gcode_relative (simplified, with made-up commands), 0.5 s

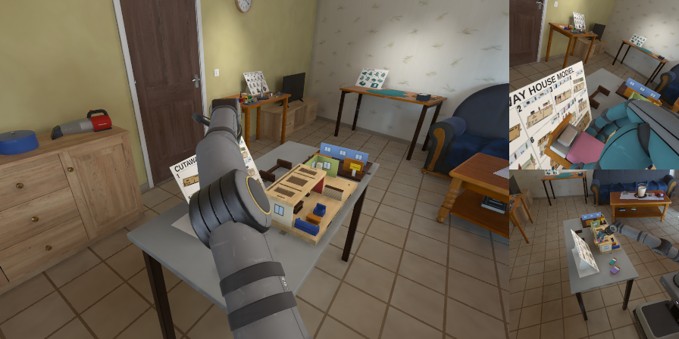R 563 -431 315, 39 5 -92, 12 -99 0, 31, tips 13 16 105, 20 59 105, 5 59 105. Base. Camera 75 95 637, 52 -72 -46, -81 -59 2

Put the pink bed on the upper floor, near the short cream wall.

G91 G1 X0.8 Y2.5 Z0.6 A-0.1 B0.0 C0.0 S15.5
M100 (base) -30.1 -27.5 0.0
